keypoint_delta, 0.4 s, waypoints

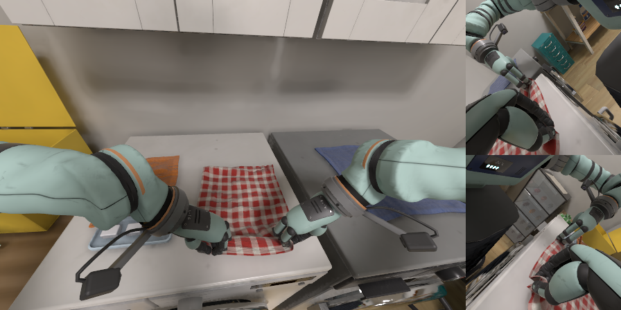R 128 314 128, 0 100 0, -99 0 -13, 0, tips 13 37 102, 17 50 104, 4 48 104. L -28 314 111, 0 100 0, -99 0 -13, 0, tips 14 -36 102, 18 -48 105, 4 -47 105. Base. Head -8 22. Camera 473, 3 63 77, 100 -4 0

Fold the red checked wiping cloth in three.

R499472518t501509496i500493498m500498499 L498472523500501500500501500t500491497i499510496m500503499 B500500500
